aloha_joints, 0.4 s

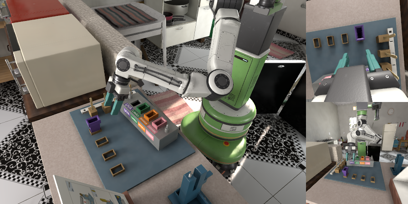R joints -41 56 78 102 -41 -88 -42, 857 -112 127, 41 -6 -91, -14 -99 0, 54. Torso joints 476. Base. Camera 1174 464 724, -52 -54 -66, -74 68 3
[-0.721, 0.980, 1.369, 1.778, -0.714, -1.537, -0.734, 0.57, 0.476, 0.000, 0.000, 0.000]

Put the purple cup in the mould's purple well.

[-0.573, 1.012, 1.306, 1.540, -0.727, -1.423, -0.640, 0.57, 0.476, 0.000, 0.000, 0.000]
